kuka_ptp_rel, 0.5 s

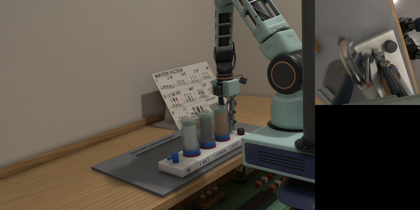R joints 7 31 -25 118 22 36 52, 403 -201 938, 0 0 -100, -99 17 0, 30. Torso joints 417. Base. Camera -392 891 1353, 72 -66 -22, -69 -72 -11

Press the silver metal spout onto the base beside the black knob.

PTP_REL {A1 0.03, A2 0.01, A3 0.00, A4 -0.09, A5 -0.03, A6 0.18, A7 0.01}
GRIP(43.6)
